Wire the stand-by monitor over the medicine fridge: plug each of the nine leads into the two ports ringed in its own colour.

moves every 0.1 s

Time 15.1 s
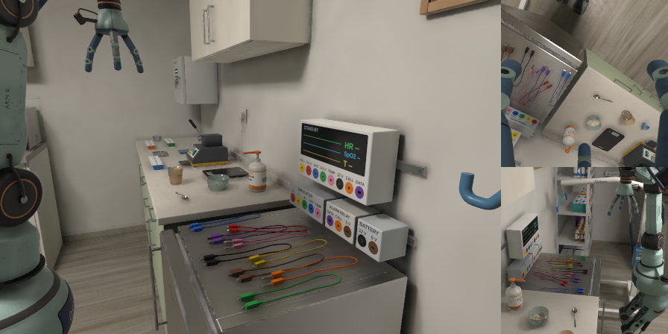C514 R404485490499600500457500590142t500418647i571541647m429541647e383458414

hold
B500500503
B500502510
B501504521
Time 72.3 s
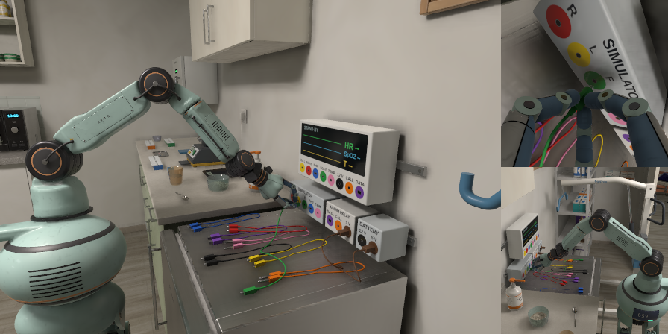C514 R538598519573563525558461428009t500485646i508505644m488507646e431498502

hold
R502500502500499502500
R505500503500499505500
R507500502500499505500
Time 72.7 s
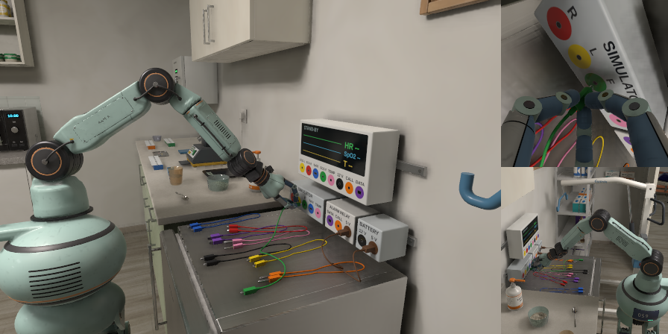C514 R539599519571566525560463429009t500485646i508505644m488507646e431498502

R506500501499499504500
R504501501
R503502500
R503502500m504495497
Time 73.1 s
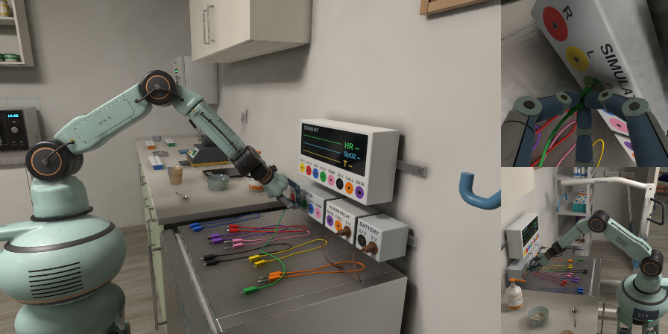C514 R541599520569568526562464430009t500485646i508505644m488507646e432500501

R503501500
hold
R501500501
hold
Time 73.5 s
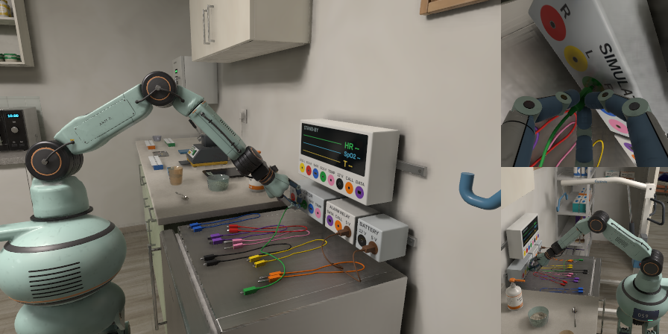C514 R541599520569568526562464430009t500485646i508505644m488507646e433500501

R501500501i499500500m504495497
Rt500505498i498499499m506495497
Rt500507497i497498498m507494496
Rt500508496i496498497m508493495
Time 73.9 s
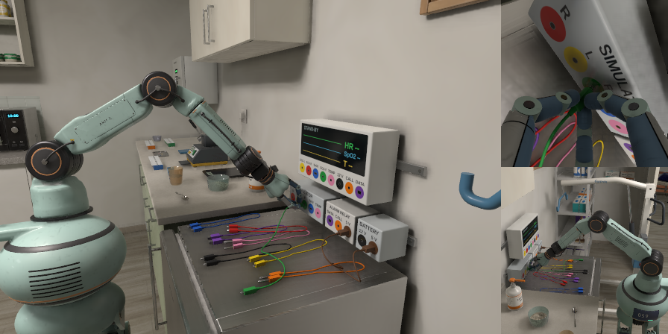C514 R541599520569568525562464430008t500485646i507504643m488507646e433500501

Rt500509496i495497497m510492494
Rt500509495i495497497m511491493
R501500501501500498500
R500500500502500496500i498499499
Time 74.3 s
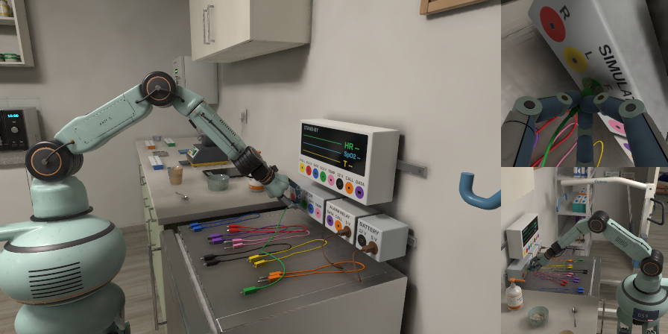C514 R541599520569567526561464429004t500487645i503502640m489507645e433500501

R500501500502500494500t500508496
R500501500502500494500t500507497i501500501m508491495
R500500500501500496500t500505498i502501502m506492496
hold
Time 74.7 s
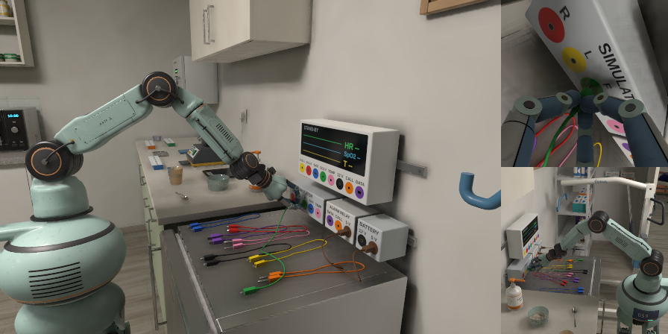C514 R541599520574562527558462428004t500486645i503502641m489507646e433501501

R501500500t500507497i500501500m508491495
R502500499t500508496i498499498m509491494
Rt500509496i497498498
R501500501m509490494
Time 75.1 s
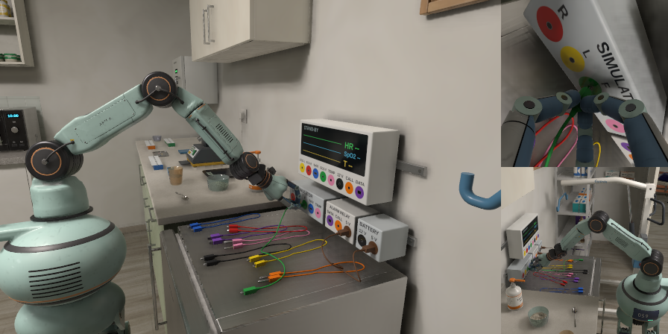C514 R541599519574562527558461429004t500486646i503501641m489507646e433501501

R501500503i499499499
R501500503
hold
R502501500
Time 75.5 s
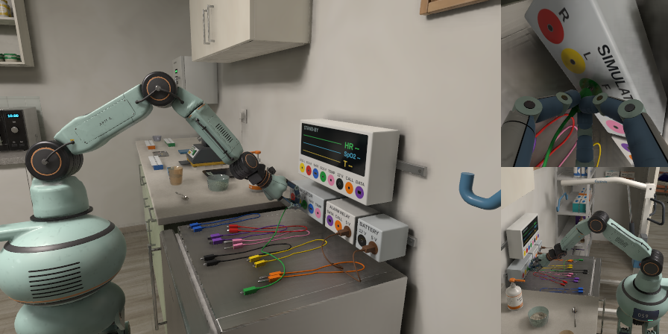C514 R541599520574562527558461428003t500486646i502501640m489507646e433501502

R503501500
R503500500
R503500501
hold
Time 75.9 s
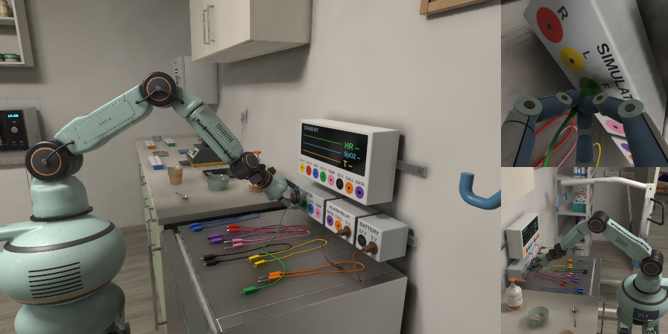C514 R542599520574562527558461429003t500486646i502501640m489507646e433501501

R504501502
hold
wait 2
Ri500501501
hold
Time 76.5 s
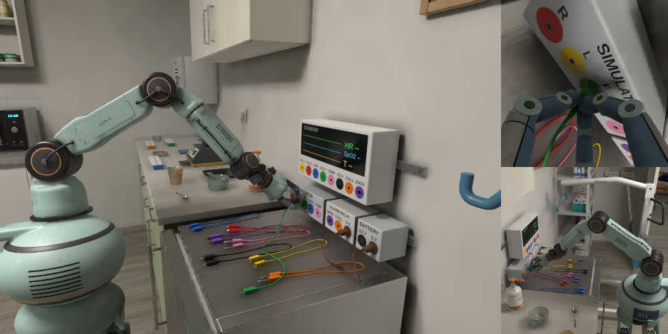C514 R542599520574562527558461429003t500486646i502501640m489507646e433501501

hold
R503500501i499499500
R502500500
R501500500
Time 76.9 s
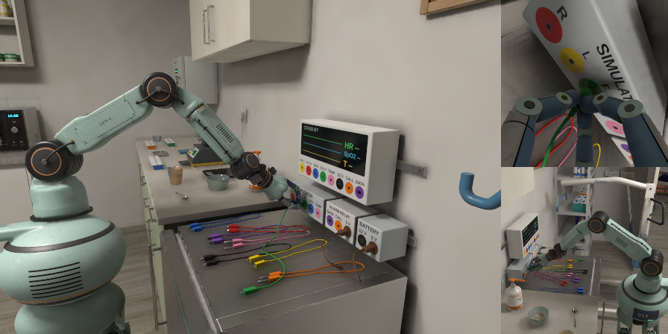C514 R542599520574562527558461429004t500486646i502501641m489507646e433501501

R501500500
hold
R501500501
R501500502
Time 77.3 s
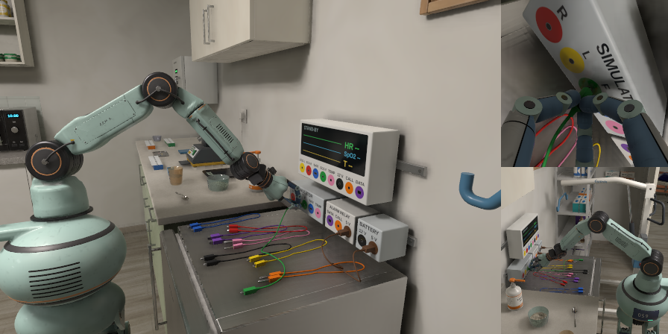C514 R542599520574562527558461429004t500486646i502501641m489507646e433501501

R501500503
hold
R502500501
R503501500
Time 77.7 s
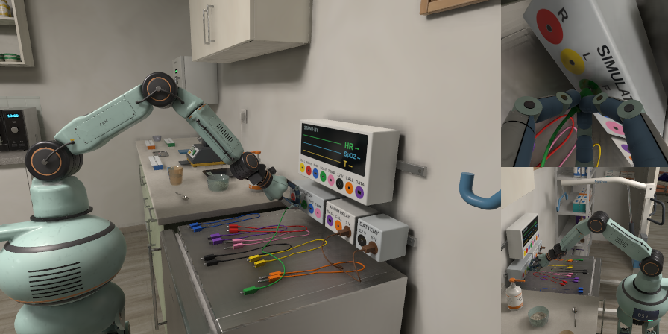C514 R542599520574562527558461429004t500486646i502501641m489507646e433501502

R503501499
R503500500
R503500501
R503500502
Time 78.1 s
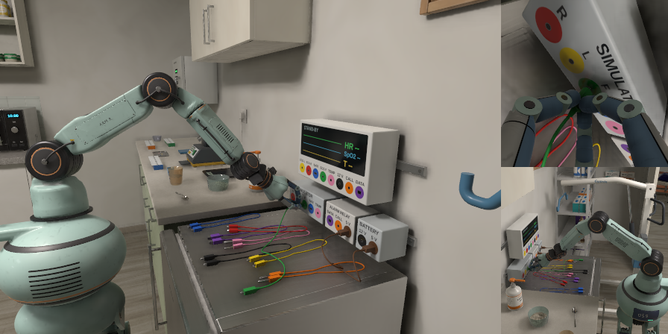C514 R542599520574562527558461429004t500486646i502501641m489506646e433501501

hold
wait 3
R502500501t500512494i495498496m513488491
R500500500t500510495m510491493
Rt500503499i499499499m504497498
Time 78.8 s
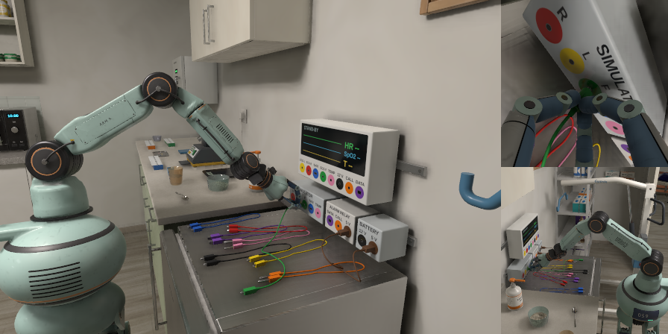C514 R542599520574562527558461429003t500486646i502501640m489506646e433501501

Rt500499500i502501501m499500500
R500500500t500497500i504502501m497501500
Rt500496500i505502502m497502500
Ri504502501
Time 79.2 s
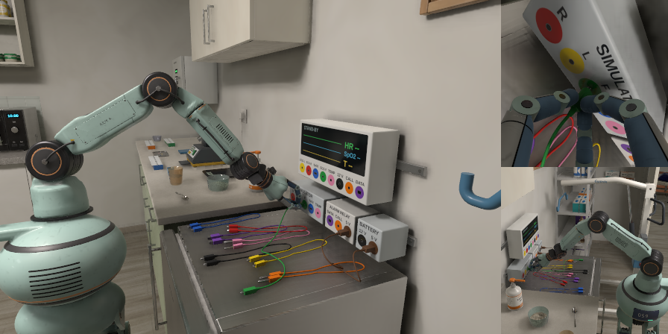C514 R542599520574561527558461429009t500483646i504502641m486508646e433501501

Rt500499500
Ri506504502m498501500
R499501500501500498500t500499500i508505504
R494505499504499492500i509505504
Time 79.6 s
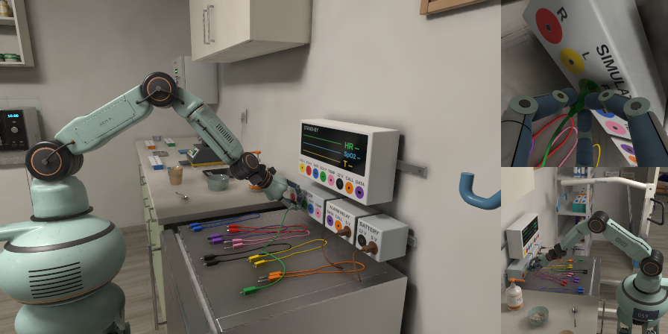C514 R542599520575560528558461428016t500482646i509505643m485509646e433501501

R490509497506498485500i506504503
R488511494507499480500m499500501
R488511494507499479500t500504501i498499502m503498501
R492506496505499487500i498499501
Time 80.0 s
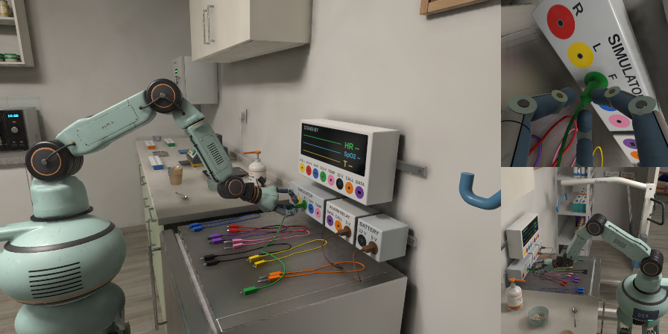C514 R538602518585540533550455426021t500481646i515509646m484510646e437507500

R497502499502500495500t500504500i497498500m504497500
Rt500506500i495497500m505497500
Rt500506500m505497500
Rt500502499i498499499m503499499
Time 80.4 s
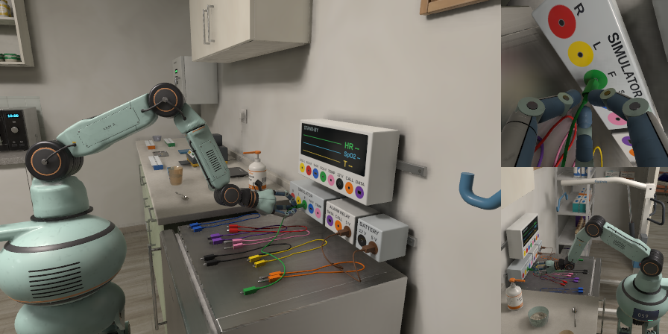C514 R537603518588532534546453425009t500488647i511506647m489506647e438509500

Rt500507497i491495495m510495495
Rt500501500i499499500m501499500
hold
R500498500t500502499i497498499m504497498
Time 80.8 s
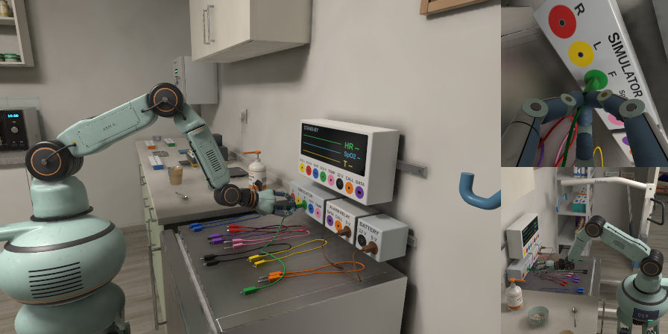C514 R537603518588532535546453425004t500490647i508505646m491505647e438509500

R502495501t500505498i495497497m507496497
R504496502t500504498i496498498m506497497
R506498502t500502499i498499499m503498498
R507500503i498499499m504498498
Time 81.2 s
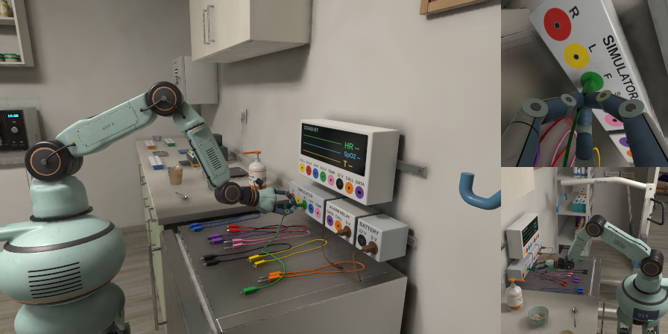C514 R537601518588532534546454425002t500491646i507504645m492504646e437508500

R509501504t500503499i497499499
R510501504t500506498i494497497m508496497
R509500504t500509496i492496496m512494494
R508500504
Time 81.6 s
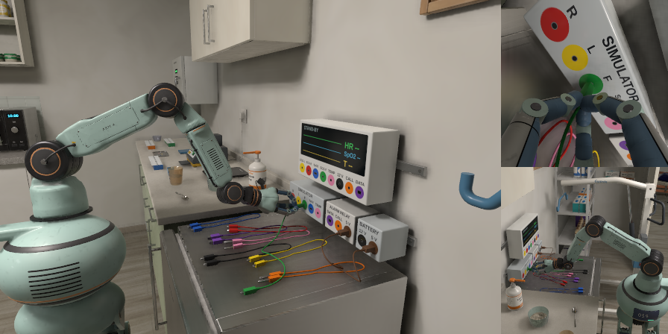C514 R539602519588532534546454425000t500490647i502501642m490504647e438509500

Rt500508496i497499499m512495494
Rt500506497i500500501m510496495
Ri501501502m508496496
Rt500505498i502501502m507497497
Rt500504498
hold
R505500501i503502503m506497497
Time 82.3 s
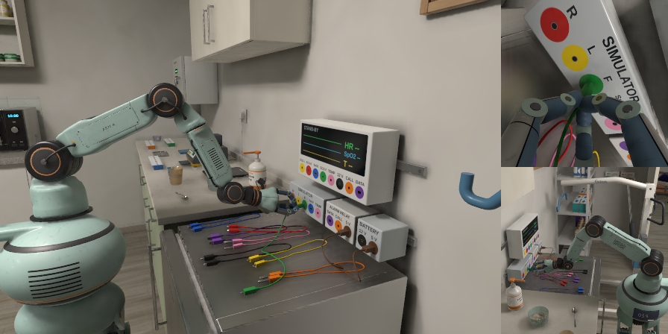C514 R539602519588532534546454425000t500489647i502501642m490505647e438509500

R503499500
R502499499t500505498i502501502m507497497
R501499498
Ri502502502
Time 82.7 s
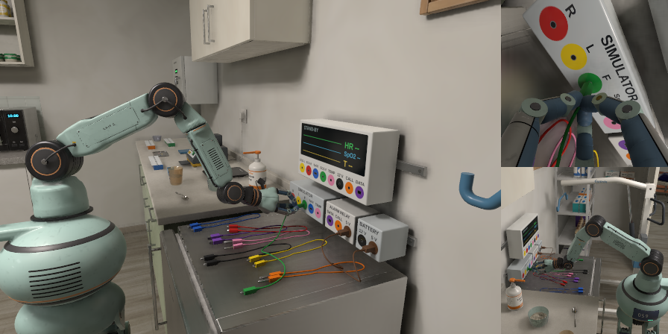C514 R539601518588532535546453425000t500490647i502501643m491506647e438508500

Rt500504498i503502502m505497497
R501500500t500503499m504497498
Ri504502503
Rt500502499m503497498
Ri505503503
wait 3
R503500501m503498499
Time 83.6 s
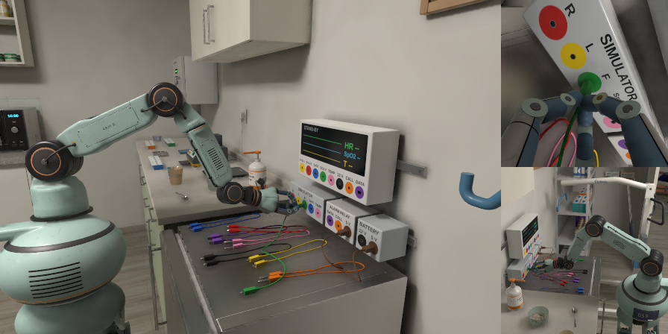C514 R539601518588532535546453425000t500489647i503501643m491506647e438508499

R505500502
R507500503
R508500503
R509500504i505503504m504497498
